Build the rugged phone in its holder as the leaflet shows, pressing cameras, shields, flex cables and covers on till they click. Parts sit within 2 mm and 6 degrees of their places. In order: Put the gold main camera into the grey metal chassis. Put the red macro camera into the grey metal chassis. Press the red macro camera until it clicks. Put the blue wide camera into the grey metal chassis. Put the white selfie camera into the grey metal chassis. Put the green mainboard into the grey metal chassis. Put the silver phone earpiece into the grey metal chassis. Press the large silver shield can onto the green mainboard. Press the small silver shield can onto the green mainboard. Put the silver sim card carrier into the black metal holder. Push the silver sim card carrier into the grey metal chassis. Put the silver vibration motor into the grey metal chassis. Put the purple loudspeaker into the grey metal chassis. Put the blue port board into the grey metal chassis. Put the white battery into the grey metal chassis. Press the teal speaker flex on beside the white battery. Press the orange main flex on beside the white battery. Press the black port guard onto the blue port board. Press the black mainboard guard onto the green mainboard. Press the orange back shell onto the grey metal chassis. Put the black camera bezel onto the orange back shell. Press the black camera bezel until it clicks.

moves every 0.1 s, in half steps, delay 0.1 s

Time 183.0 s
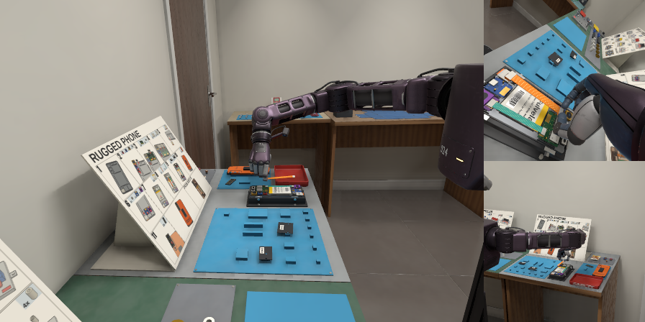C518 R516589454503600500484500401003t514527590i515548593m505537555r492535549l482534545e579531484

hold
R502508498500500502500
R502514498499502506500
R502520500499502508500
R502520500499502508500
R502522498499500508500t501504499i501495497
R500520498499500508500
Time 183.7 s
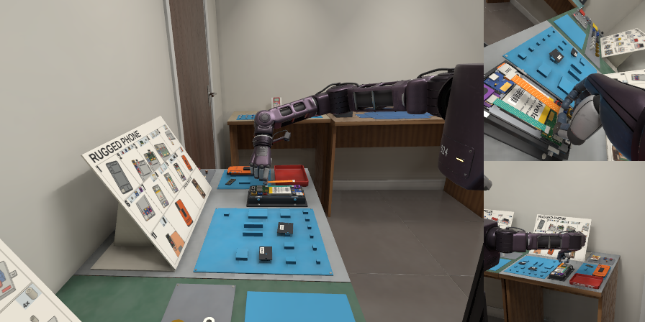C518 R516593454499600499483499402003t514527590i515548593m505537555r492535549l482534545e581534485

R502516498
R502512498
R502510498
R502510498
R502508498
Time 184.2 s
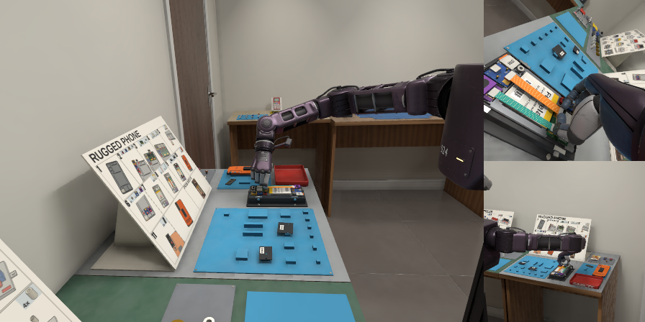C518 R515597454495600498483498402003t514526591i515547592m505537555r492535549l482534545e582536485

Rt500503498i500497498
R500502498t500501499i500499499
Rt500499500i500501500
Rt500496500i500503500
R502498498i500503500
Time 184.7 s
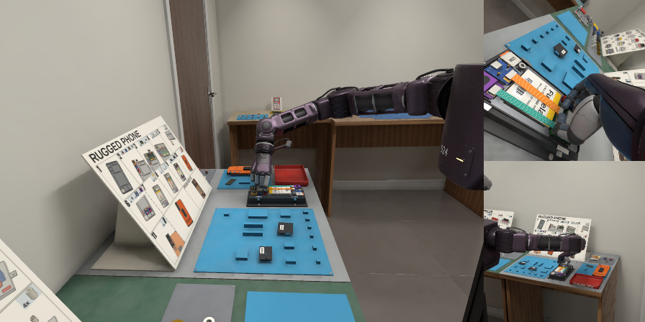C518 R515598454495600498483498402004t514526590i515547592m505537555r492535549l482534545e582537484

Rt500501500i499505500m500499503r500499502l500500501
Rm500499505r500499504l500500502
Rl500500502
Rm500500504r500499502
Rm500500502r500500502l500500501
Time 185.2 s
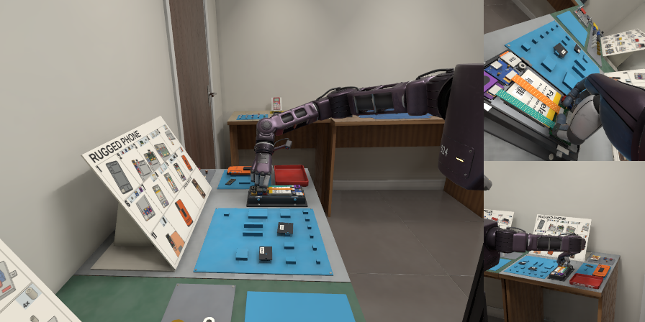C518 R515598454495600498483498402007t514525591i515553592m505536559r492534553l482534547e582537485

Rl501499502
Rr500500501
R502496498l500500501
R502494498l500500501
R504492498500506500500t500493501i499507499
R508490497500518500500m500500501r500500501
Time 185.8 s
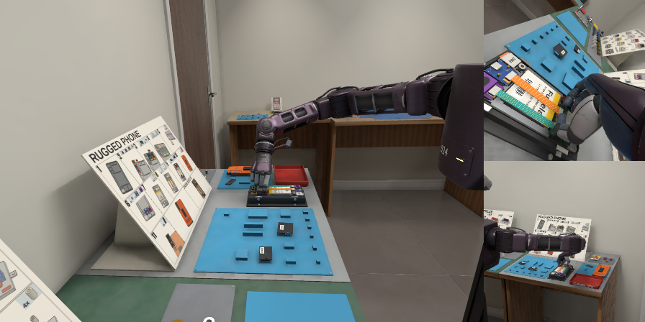C518 R515598454495600498482498402007t514525591i515553592m505536561r492534555l482533549e582536485

R512490499500530500500
R514492499500538500500t500498499
R514498499500540498500
R512500497500540498500e530482518
R512498497498542500500
